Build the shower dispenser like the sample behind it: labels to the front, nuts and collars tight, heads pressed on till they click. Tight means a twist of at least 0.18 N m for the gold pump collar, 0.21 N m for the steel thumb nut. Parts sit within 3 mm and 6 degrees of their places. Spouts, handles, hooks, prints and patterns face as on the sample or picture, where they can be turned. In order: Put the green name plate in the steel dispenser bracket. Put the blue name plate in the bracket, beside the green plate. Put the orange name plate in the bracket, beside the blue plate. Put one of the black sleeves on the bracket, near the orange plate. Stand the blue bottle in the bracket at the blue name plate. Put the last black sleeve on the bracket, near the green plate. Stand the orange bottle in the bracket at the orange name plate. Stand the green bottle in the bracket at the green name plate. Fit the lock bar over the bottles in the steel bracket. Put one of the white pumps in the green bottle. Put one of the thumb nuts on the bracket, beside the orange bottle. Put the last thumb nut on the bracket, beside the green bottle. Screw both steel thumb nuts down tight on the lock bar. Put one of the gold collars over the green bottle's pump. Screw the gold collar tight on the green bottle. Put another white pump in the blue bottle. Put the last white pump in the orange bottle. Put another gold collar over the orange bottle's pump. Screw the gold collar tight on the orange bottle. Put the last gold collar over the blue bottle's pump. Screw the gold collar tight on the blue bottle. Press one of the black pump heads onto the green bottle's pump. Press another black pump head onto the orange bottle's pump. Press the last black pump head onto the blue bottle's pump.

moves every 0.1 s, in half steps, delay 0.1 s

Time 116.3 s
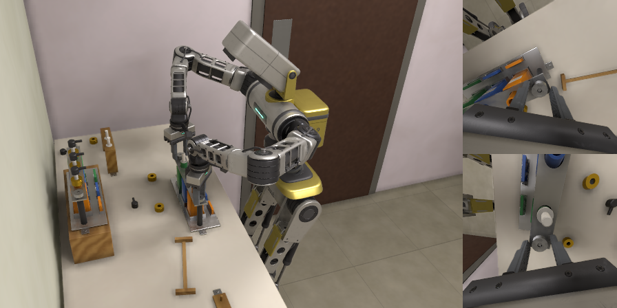C534 R460751621501600500439500421040e459681692 L483752558500600500487500401040e528678505

R500500500499388502500 L500500500502392501500e501488504
R500500500500388500500 L498500499502392501500
R500500500500398500478 L500500500500400500478
R500500500500444500500 L500500500500444500500
R501500498500498500500 L500500500500498500500
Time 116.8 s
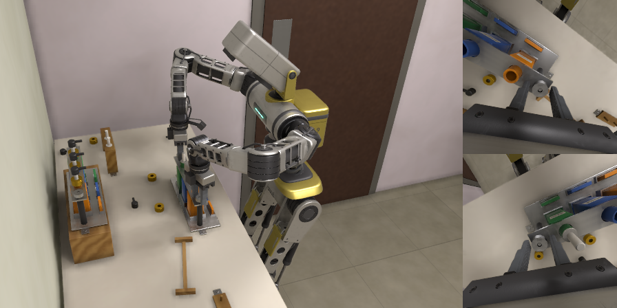C534 R460751621500600500529500404028e459683692 L483752558500600500572500430029e528676506

R501500498500552500500e501490496 L500500500500552500500e500500500
R501500498500590500500 L500500500500588500500
R501500498500608500500 L500500500500606500500
R501500498500610500500e501490496 L500500500500608500500e499510497
R501500498500610500500 L500500500500608500500
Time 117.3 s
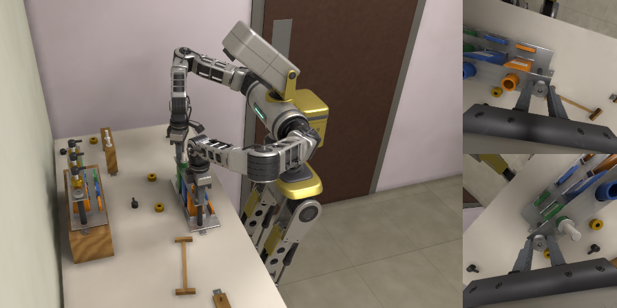C534 R460751621500600500466500406028e459681692 L483752558500600500516500401028e528678505

R501500498501610498500 L500500500500608500500e501506496
R501500498501612498500 L501500498500608500500
R501500498500612500500e502488494 L501500498500608500500
R501500498500610500500 L499500497500608500500
R501502498500610500500 L499500497500608500500e501502498
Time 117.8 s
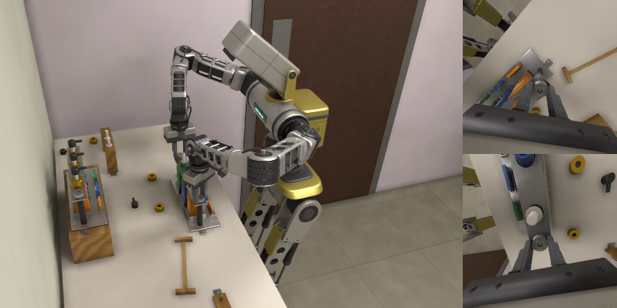C534 R460751621500600500402500480028e460678691 L483752558500600500426500433028e528680504

R501502498500610500500 L499500497500608500500
R501502498500610500500 L499500497500608500500
R501502498500610500500e503488497 L499500497500608500500e501506498
R501502498500610500500 L497500497500608500500
R501502498500610500500 L497500497500608500500
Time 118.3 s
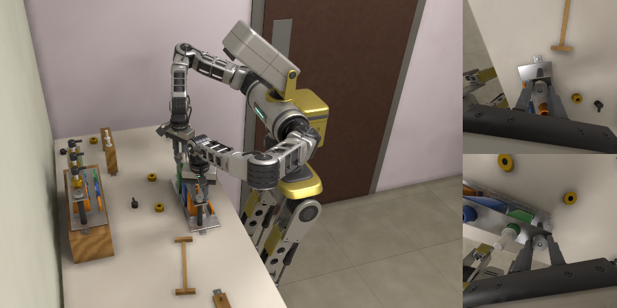C534 R460751621500600500431500573028e460676690 L483752558500600500403500526028e528682504

R501502498498610499500e504486495 L497500497499608502500e501504498
R501502498498612499500 L497500497499608502500
R501500498501612498500 L497500497499608502500
R501500498501610498500 L495500496499608502500e500504500
R499500497500612500500 L494500498499608502500
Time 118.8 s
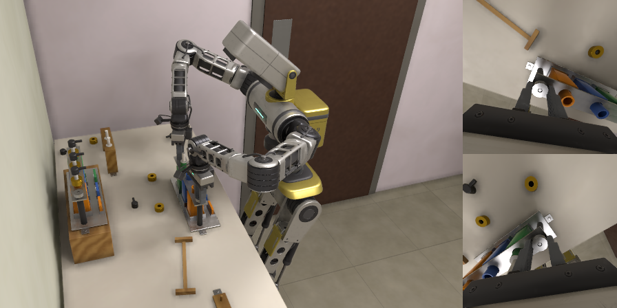C534 R460751621500600500525500597028e461672689 L483752558501600500469500595028e529683504

R498500499500614500500e506482496 L494500498500610500500
R498500499500608500500 L498500499500606500500
R500500500500568500500 L501500498500568500500
R501500498500528500500
hold
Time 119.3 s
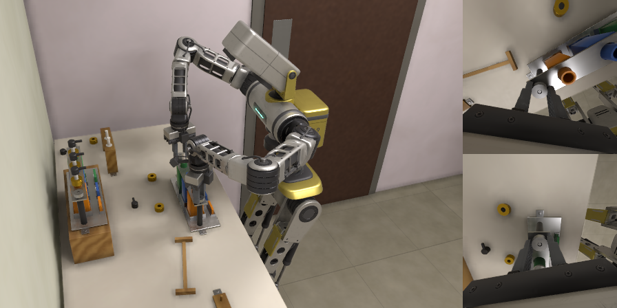C534 R460751621500600500586500550029e462670688 L483752558500600500544500590029e528685503

hold
hold
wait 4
R500502500500524500500
R500502500500542500500
R500502500500532500500
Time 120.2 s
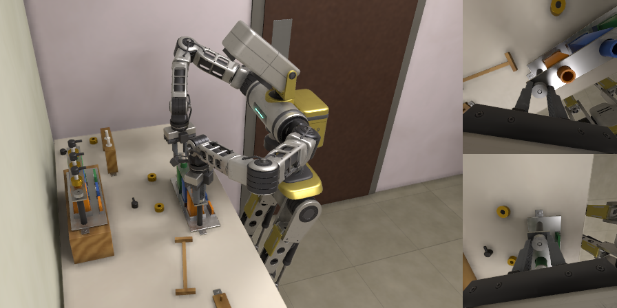C534 R460751621500600500592500540029e462669688 L483752558500600500545499589028e528685503

hold
hold
R502502501500494500511
R502500501500480500500
R500500500500448500500
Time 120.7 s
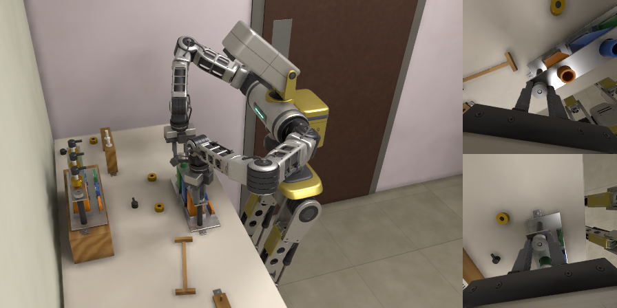C534 R461752621500600500594500534039e462669688 L483752558500600500545499589028e528685503

R498500499500418500500e497508503
R498500499500402500500
R501500498500400500500
R501500498500400500500
R500500500500408500478
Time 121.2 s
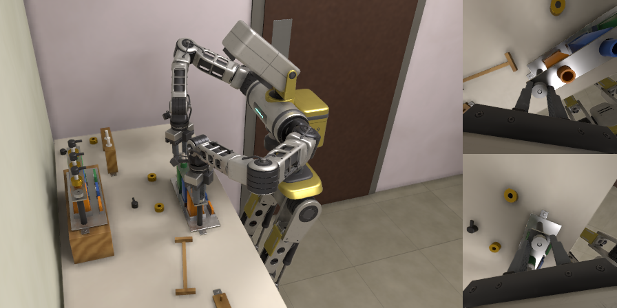C534 R461752621500600500542500591039e461673689 L483752558500600500545499589028e528685503

R500500500500448500500
R500500500500498500500
R501500498500546500500e504488495
R500500500500582500500
R500500500500598500500
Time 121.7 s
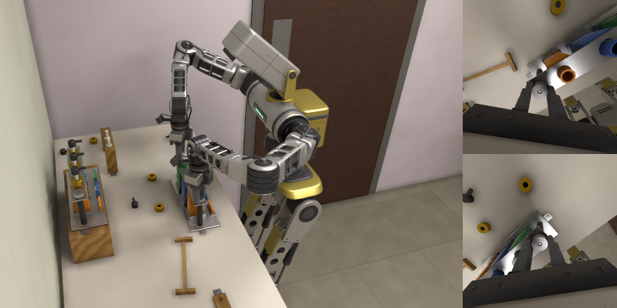C534 R461752621500600500533500594029e461672689 L483752558500600500546499589028e528685503

R498500499500604500500
R500500500501604498500e505482493
R500500500501596498500
R500500500500564500500
hold
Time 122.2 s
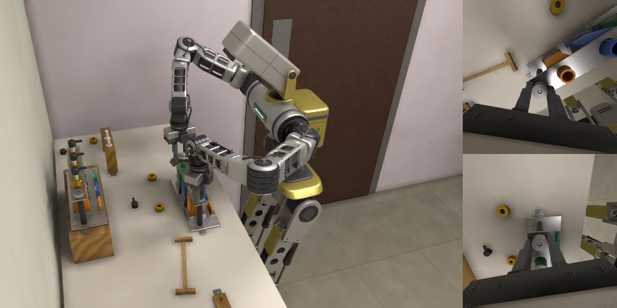C534 R460752621500600499593500536029e462669688 L483752558500600500546499589028e528685503

hold
hold
R502500501500494500511
R502500501500482500500
R500500500500460500500
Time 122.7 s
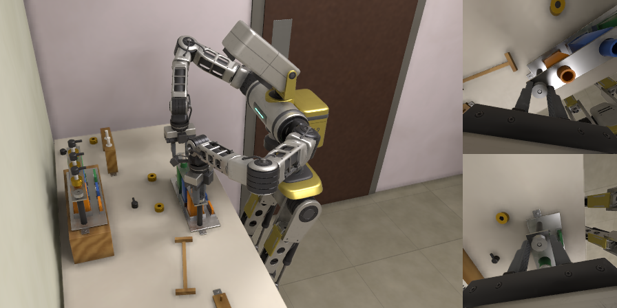C534 R461752621500600499593500537039e462669688 L483752558500600500546499589028e528685503

R498500499500446500478
R498500499500468500500
R501500498500504500500
R503500499500536500500
R500500500501556498500
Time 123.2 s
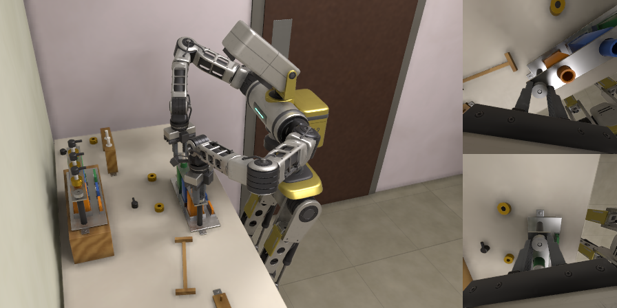C534 R460752621500600499588501548029e462670689 L483752558500600500546499589028e528685503

R500500500501542498500
R502500501502518501500
hold
R502500501500502500500
R502500501500500500511
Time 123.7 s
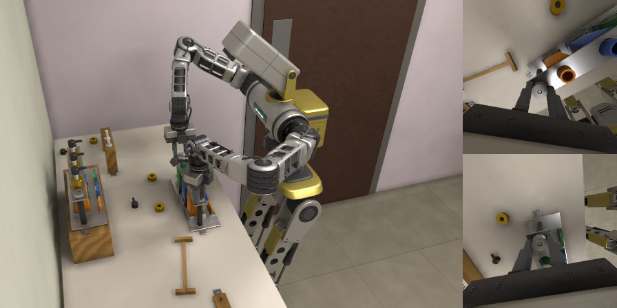C534 R460752621500600500595500531028e462669688 L483752558500600500546499589028e528685503

R502500501500492500500
R502500501500480500500
R502500501500446500500
R503500499500414500500e497506501
R501500498500398500500
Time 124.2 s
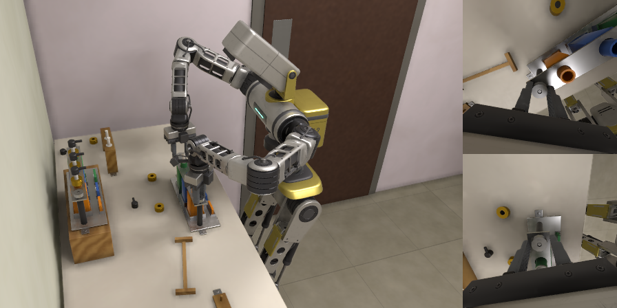C534 R461752621500600500579500562039e461670689 L483752558500600500546499589028e528685503

R498500499500398500500
R498500499500400500500
R500500500500408500478
R500500500500448500500
R500500500500498500500
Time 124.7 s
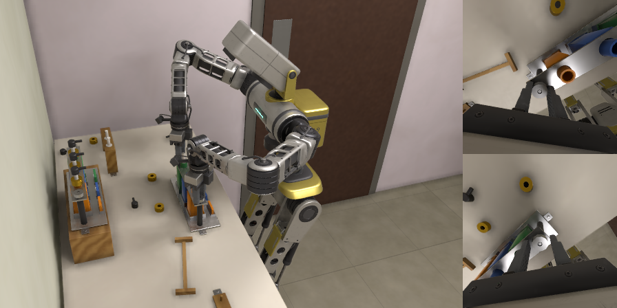C534 R461752621501600500511500599039e460674690 L483752558500600500546499589028e528685503

R499500497500548500500e503488497
R501500498500582500500
R500500500500598500500
R500500500500602500500
R500500500500604500500e505482491
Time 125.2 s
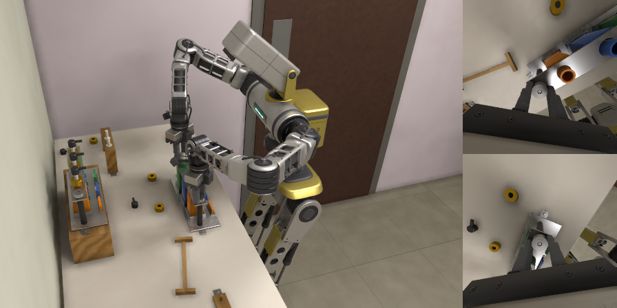C534 R461752621500600499572500570029e461671689 L483752558500600500546499589028e528685503

R500500500500596500500
R500500500501562498500
R502500501501526498500
hold
hold
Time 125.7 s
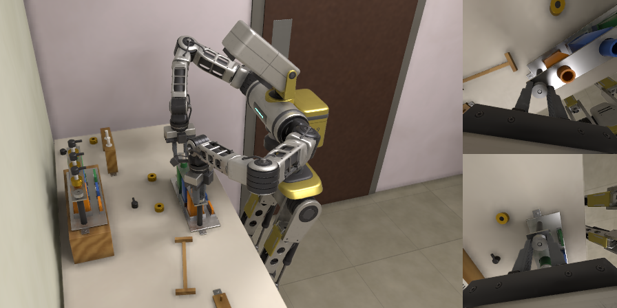C534 R460752621500600499595500531028e462669688 L483752558500600500546499589028e528685503

R502500501500492500511
R502500501500480500500
R500500500500458500500
R498500499500446500478
hold
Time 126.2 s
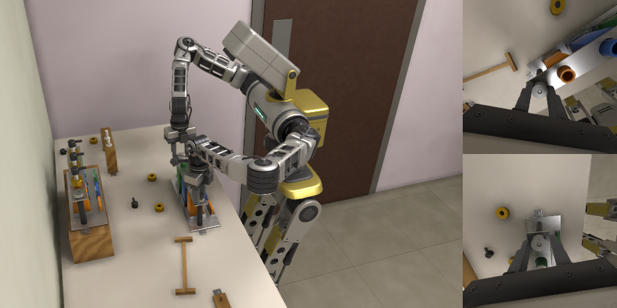C534 R460752621500600499584500554029e462670689 L483752558500600500546499589028e528685503

R502500501502502501500
R500500500502538501500
R500500500500556500500
R500500500500542500500
R502500501500518500500
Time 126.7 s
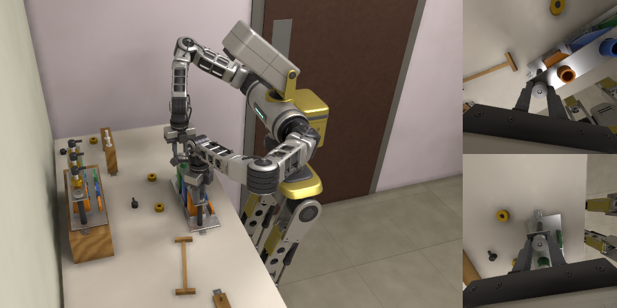C534 R460752621500600500594500533029e462669688 L483752558500600500546499589028e528685503

hold
hold
R502500501501494498511
R502500501500480500500
R500500500500448500500
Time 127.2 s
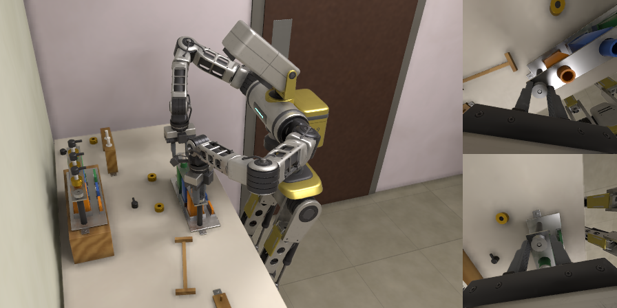C534 R461752621500600500593500537039e462670688 L483752558500600500546499589028e528685503

R499500497500418500500e497508501
R499500497500402500500
R500500500500400500500
R500500500500400500500
R500500500500408500478e499506504
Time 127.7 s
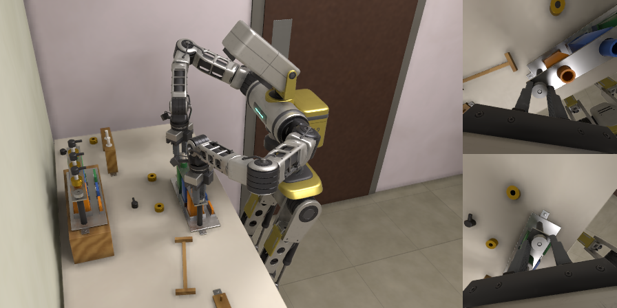C534 R461752621500600500533500594039e461673689 L483752558500600500546499589028e528685503

R498500499500448500500
R500500500500498500500
R501500498500548500500
R500500500500582500500
R498500499500598500500
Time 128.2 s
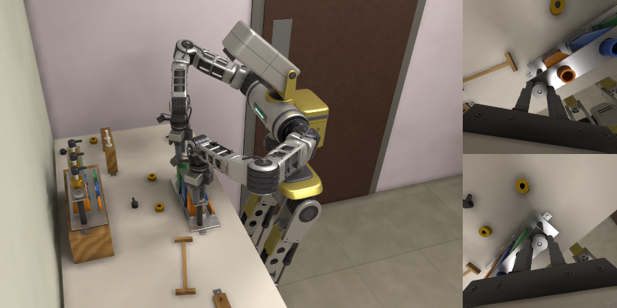C534 R461752621500600500541500591029e461672689 L483752558500600500546499589028e528685503

R500500500500604500500e504484495
R500500500500604500500
R500500500500596500500
R500500500501564498500
hold
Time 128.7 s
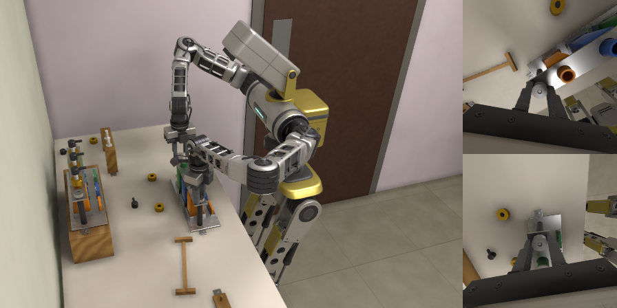C534 R460752621500600499594500533029e462669688 L483752558500600500546499589028e528685503

hold
hold
R502500501500502500513 L501500498500500500514
hold
L501500498
hold
